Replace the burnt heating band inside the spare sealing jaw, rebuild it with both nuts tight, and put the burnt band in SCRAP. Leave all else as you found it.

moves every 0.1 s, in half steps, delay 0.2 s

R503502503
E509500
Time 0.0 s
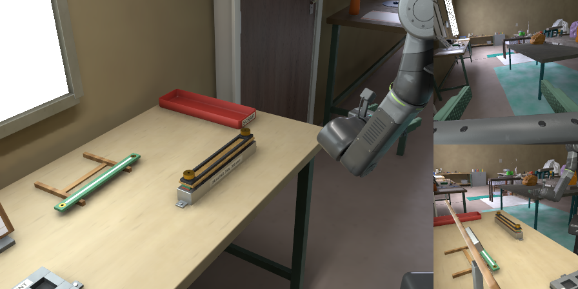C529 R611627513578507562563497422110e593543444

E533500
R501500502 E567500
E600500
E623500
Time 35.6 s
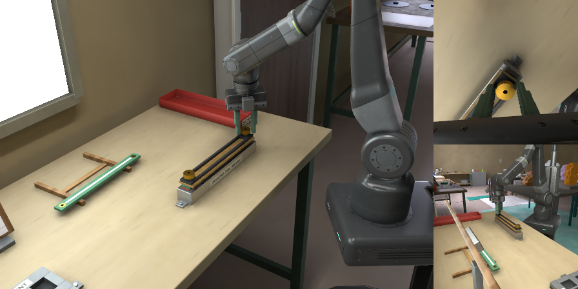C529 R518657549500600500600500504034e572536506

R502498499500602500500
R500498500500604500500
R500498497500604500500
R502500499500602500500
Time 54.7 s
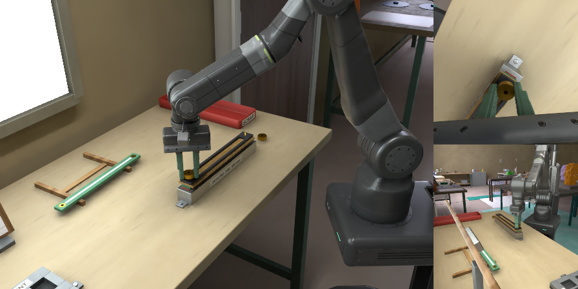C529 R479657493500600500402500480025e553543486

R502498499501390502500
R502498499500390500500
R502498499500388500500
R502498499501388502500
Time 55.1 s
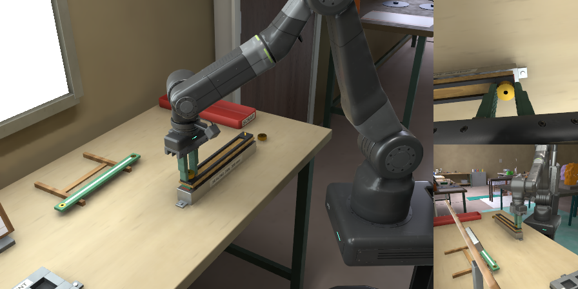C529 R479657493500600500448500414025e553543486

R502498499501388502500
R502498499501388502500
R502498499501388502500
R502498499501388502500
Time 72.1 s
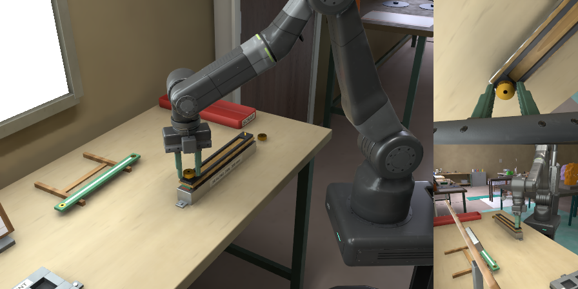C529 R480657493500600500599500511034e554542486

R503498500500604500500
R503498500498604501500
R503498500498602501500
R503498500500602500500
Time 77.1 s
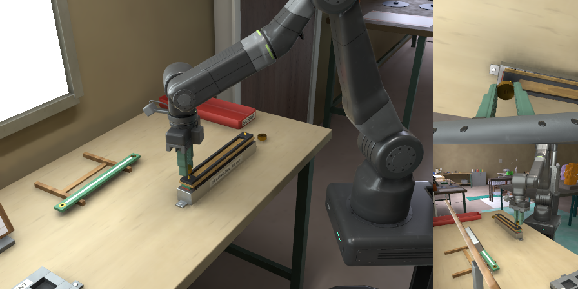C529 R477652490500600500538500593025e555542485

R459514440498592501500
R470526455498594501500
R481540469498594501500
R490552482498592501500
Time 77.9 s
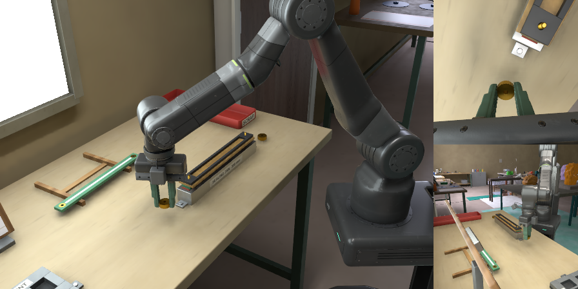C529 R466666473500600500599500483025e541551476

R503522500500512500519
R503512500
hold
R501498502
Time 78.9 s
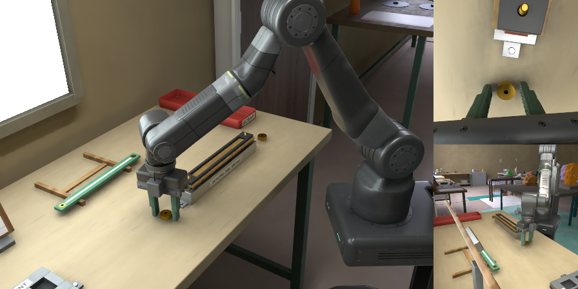C529 R466673473500600500593500463044e536554475

R502434499493536504500
R499410498485570507500
R503402503480588507500
R510412512474594504506
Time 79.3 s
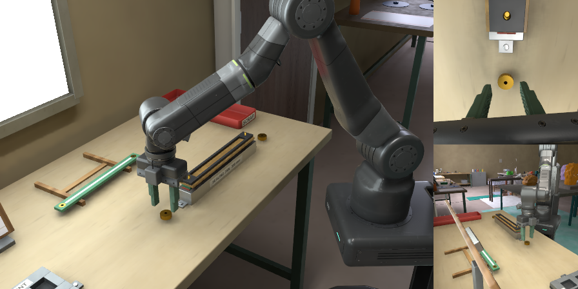C529 R465663473498600497584500446044e541551476

R522440529470598499500
R532466544469600497500
R538484554465598493500
R542494559464596489500
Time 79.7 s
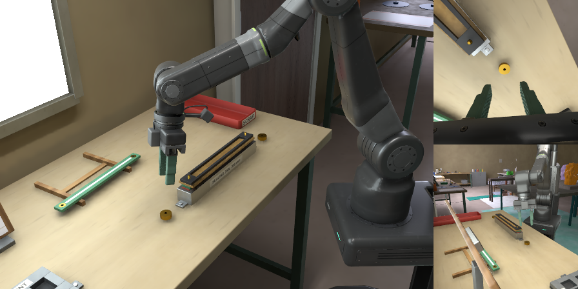C529 R468647477488598482528486405044e554542483

R543498563461596486500
R545496562459594482500
R545496562458592478500
R545496562455588475500
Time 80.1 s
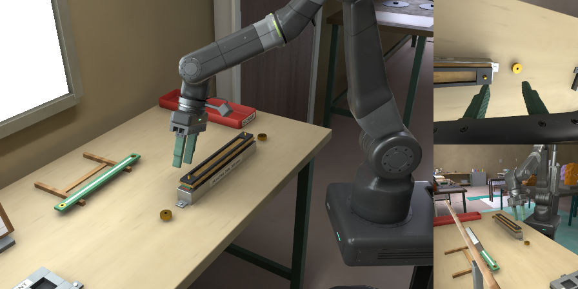C529 R477646490477592468457461419050e564538492

R545496562453586472500
R545496562449584467500
R543496560446582464500
R543498560446580462500
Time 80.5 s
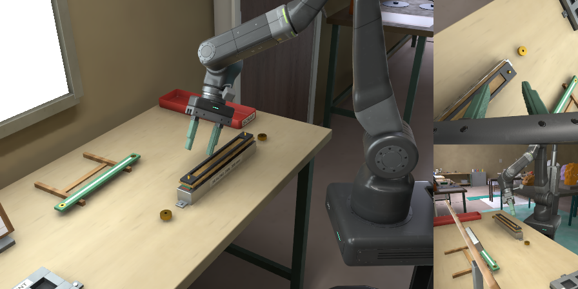C529 R487645503468583455412456480050e570536499

R542512559446574462500
R540530553450564463500
R524550535468540475500
R509560511487516490500
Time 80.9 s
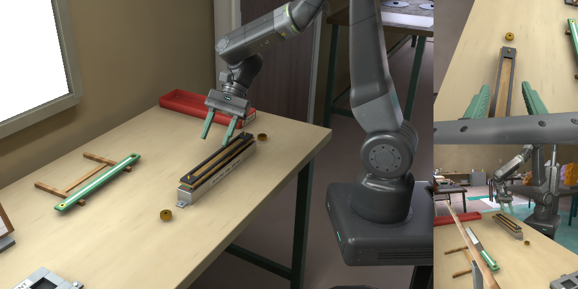C529 R496646517460572443412488546050e571536508

R502550499
R502532499500498500460
R502514499503498500460
R502502499503500500460
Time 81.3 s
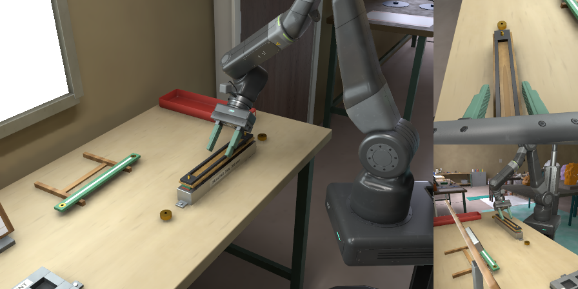C529 R498657520459569441418500557050e564541516

R503498497500500500460
R502498499500500500490
R500498500500500500490
R500498497500500500490
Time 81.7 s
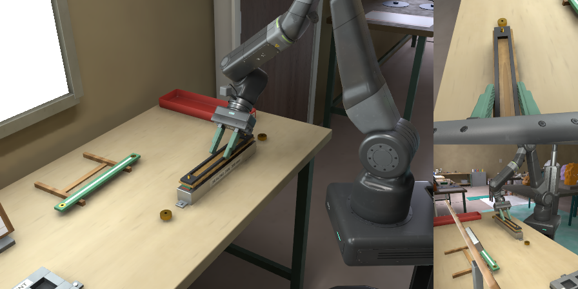C529 R498659520459569441418500557035e562541517

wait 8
R500498497
hold
hold
R502478499
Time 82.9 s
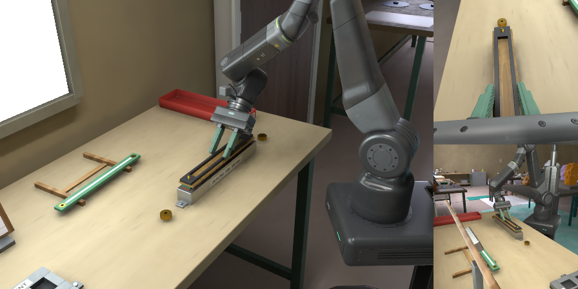C529 R498659519459569441418500557035e562541517

R505460496
R518458487
R533466477
R554478462
R572494449
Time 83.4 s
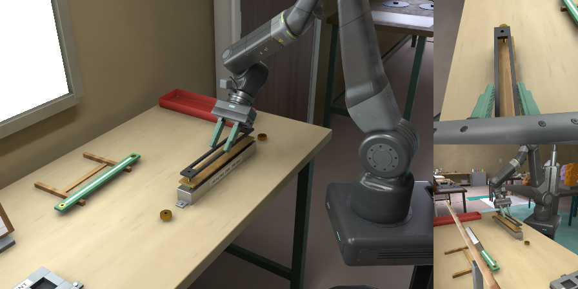C529 R499652518459570441418500557035e568538513

R578510444
R572528449
R551554464
R528576481
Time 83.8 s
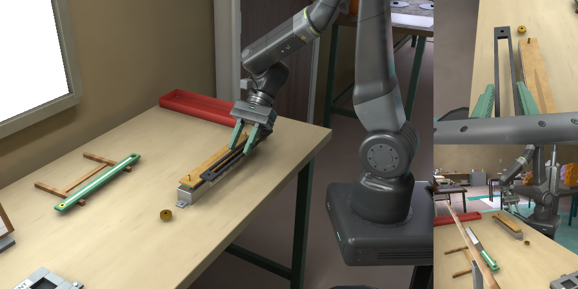C529 R513651509459569441418500557035e579534506

R512576492
R504562499
R500544500
R502528499501500502515
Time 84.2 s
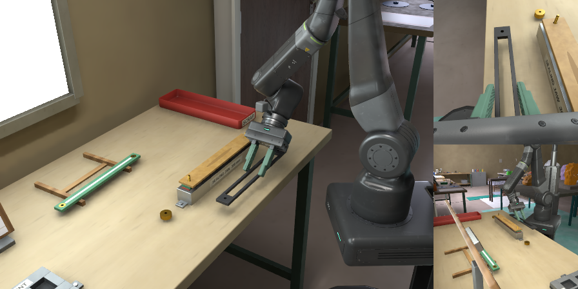C529 R520665504459569441418500557035e570537512

R502512499
R502502499500500500500
hold
hold
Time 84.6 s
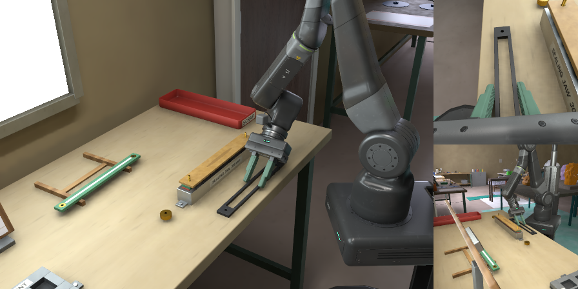C529 R520672504459569441418499557035e563541517

hold
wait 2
R502488499
R502472499500500500510
R502444499
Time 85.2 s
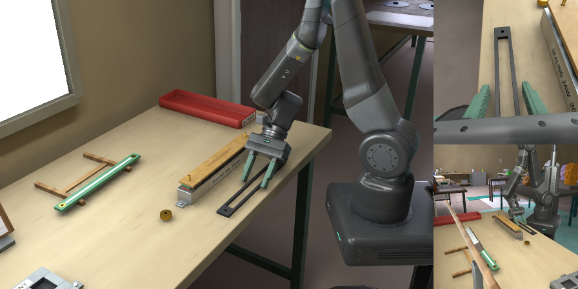C529 R520672504459569441418500557050e563541517

R497420500
R485412510498500501500
R468420522
R444448539497500503500
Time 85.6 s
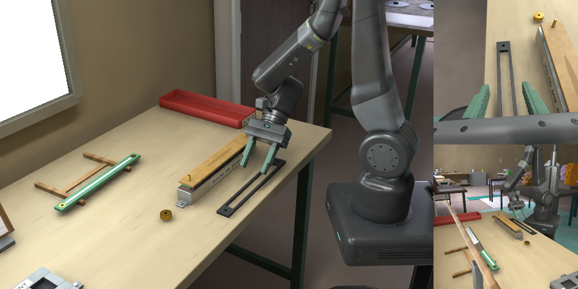C529 R520658504459569441418500557060e575536509

R426478549
R419502556
R425516551498500501500
R450536534
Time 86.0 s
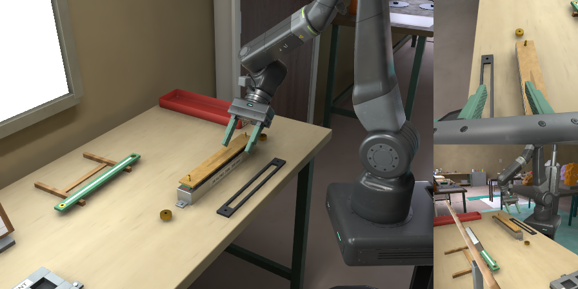C529 R507649513458568440418500557060e577535508

R478550514498500501500
R494544502
R500528500
R503512497
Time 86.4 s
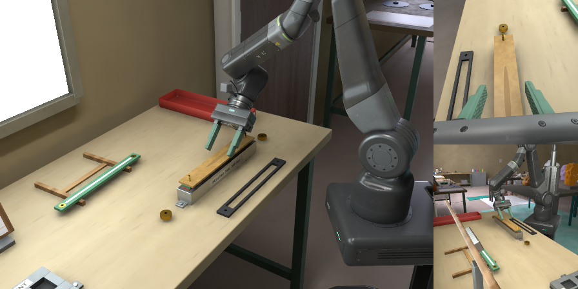C529 R497657519458567439418500557060e563541517

hold
hold
R502498499500500500460
R502500499500500500460
R502500499501500502460
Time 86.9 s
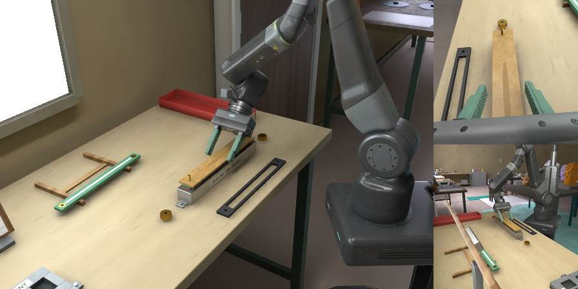C529 R498660519458567439418500557060e561542519

R502498499501500502460
R502498499500500500490
R502498499500500500490
R502498499500500500490
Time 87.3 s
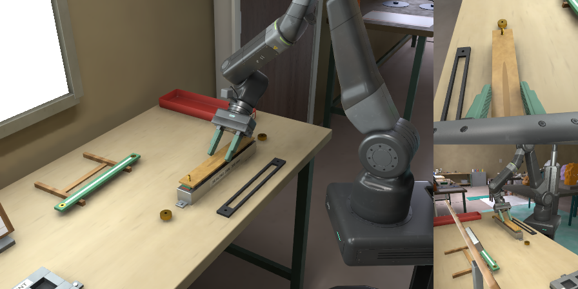C529 R498660519457567439418499557045e561542519

R502498499
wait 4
R502486499
R502474499
R502468499
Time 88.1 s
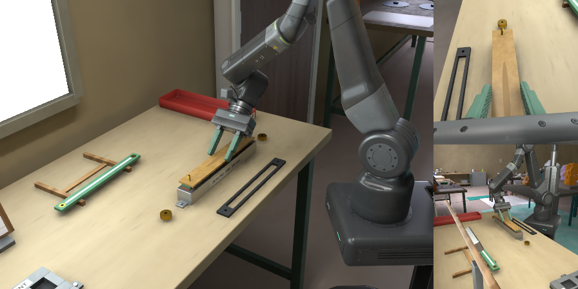C529 R498660519458567439418500557045e561542519

R500466500
R487466509
R470468520
R448480534
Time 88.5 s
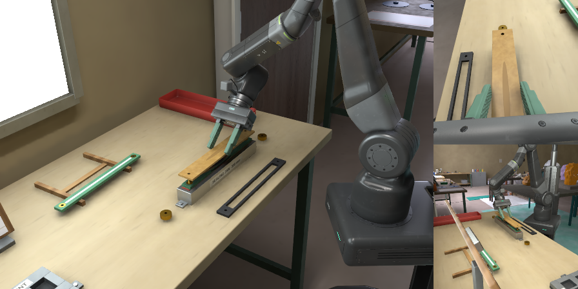C529 R498654520458567439418500557045e565540516

R431496546
R425512551
R431528548
R452554533
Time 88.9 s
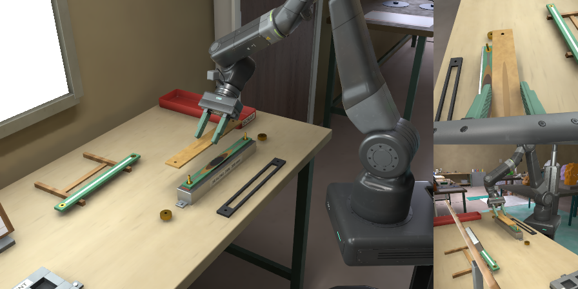C529 R487650527458567439417500556045e560543519

R475574516
R491574505
R500560503
R504542499
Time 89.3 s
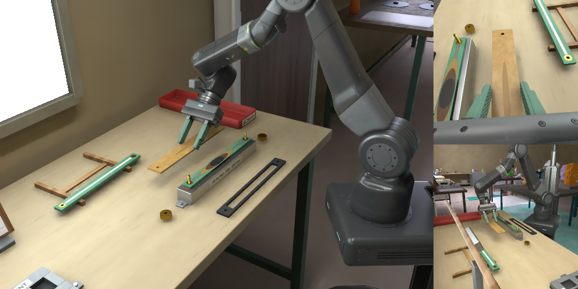C529 R476661534458567439417500556045e548552528

R503526497500500500515
R503512497
hold
R502498499
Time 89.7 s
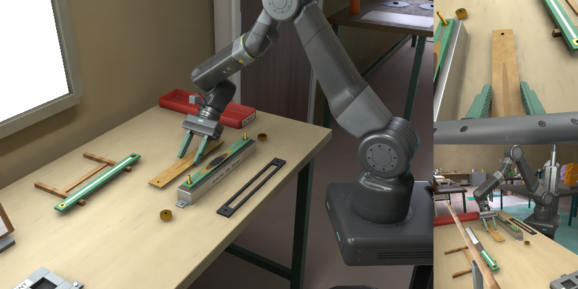C529 R475671535458567439418500557045e542557531

hold
hold
hold
R503486497
R503470497500500500482
